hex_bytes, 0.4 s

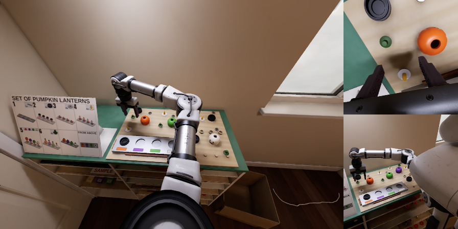R -247 484 521, 1 100 0, 97 -1 -25, 66. Base. Camera 1448, 0 68 73, 100 0 0

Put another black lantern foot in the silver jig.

C1274685E80580B801655800800800
